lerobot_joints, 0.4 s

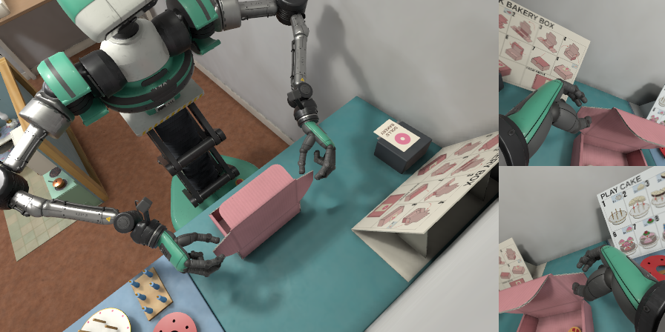R joints 84 67 -95 110 16 -19 139, 598 -155 922, 33 80 -50, 92 -38 0, 32, tips 15 24 124, 24 70 125, 6 71 125, -10 40 66, -21 39 60. L joints 81 68 -92 111 16 -20 138, 595 162 923, 35 -80 -50, -92 -40 0, 29, tips 15 -25 125, 23 -69 126, 6 -69 126, -10 -40 66, -22 -39 60. Torso joints 223. Camera 921 -145 1633, -53 23 -82, 60 78 -17
{"right_j1.pos": 83.9, "right_j2.pos": 67.1, "right_j3.pos": -95.1, "right_j4.pos": 109.8, "right_j5.pos": 16.1, "right_j6.pos": -18.7, "right_j7.pos": 139.1, "right_grip.pos": 33, "right_thumb_x.pos": 15.2, "right_thumb_y.pos": 23.8, "right_thumb_z.pos": 123.9, "right_index_x.pos": 23.8, "right_index_y.pos": 70.3, "right_index_z.pos": 125.4, "right_middle_x.pos": 6.2, "right_middle_y.pos": 70.9, "right_middle_z.pos": 125.0, "right_ring_x.pos": -9.8, "right_ring_y.pos": 40.3, "right_ring_z.pos": 66.5, "right_little_x.pos": -21.3, "right_little_y.pos": 38.9, "right_little_z.pos": 59.8, "left_j1.pos": 81.1, "left_j2.pos": 68.5, "left_j3.pos": -91.9, "left_j4.pos": 111.0, "left_j5.pos": 16.3, "left_j6.pos": -19.9, "left_j7.pos": 138.0, "left_grip.pos": 30, "left_thumb_x.pos": 15.4, "left_thumb_y.pos": -24.9, "left_thumb_z.pos": 124.8, "left_index_x.pos": 23.4, "left_index_y.pos": -68.6, "left_index_z.pos": 125.8, "left_middle_x.pos": 6.2, "left_middle_y.pos": -69.4, "left_middle_z.pos": 125.5, "left_ring_x.pos": -9.6, "left_ring_y.pos": -40.5, "left_ring_z.pos": 66.4, "left_little_x.pos": -21.5, "left_little_y.pos": -39.1, "left_little_z.pos": 59.9, "t1.pos": 222.5}

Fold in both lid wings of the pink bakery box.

{"right_j1.pos": 84.6, "right_j2.pos": 66.1, "right_j3.pos": -95.6, "right_j4.pos": 109.4, "right_j5.pos": 17.2, "right_j6.pos": -18.4, "right_j7.pos": 138.0, "right_grip.pos": 23, "right_thumb_x.pos": 15.3, "right_thumb_y.pos": 28.0, "right_thumb_z.pos": 123.9, "right_index_x.pos": 23.8, "right_index_y.pos": 62.5, "right_index_z.pos": 125.4, "right_middle_x.pos": 6.1, "right_middle_y.pos": 64.6, "right_middle_z.pos": 125.0, "right_ring_x.pos": -9.9, "right_ring_y.pos": 40.4, "right_ring_z.pos": 66.6, "right_little_x.pos": -20.6, "right_little_y.pos": 38.9, "right_little_z.pos": 59.3, "left_j1.pos": 81.4, "left_j2.pos": 67.5, "left_j3.pos": -92.1, "left_j4.pos": 110.7, "left_j5.pos": 17.0, "left_j6.pos": -19.8, "left_j7.pos": 137.3, "left_grip.pos": 13, "left_thumb_x.pos": 15.4, "left_thumb_y.pos": -32.9, "left_thumb_z.pos": 124.8, "left_index_x.pos": 23.4, "left_index_y.pos": -58.0, "left_index_z.pos": 125.9, "left_middle_x.pos": 6.2, "left_middle_y.pos": -60.4, "left_middle_z.pos": 125.6, "left_ring_x.pos": -9.6, "left_ring_y.pos": -40.4, "left_ring_z.pos": 66.5, "left_little_x.pos": -21.4, "left_little_y.pos": -39.1, "left_little_z.pos": 59.9, "t1.pos": 222.6}
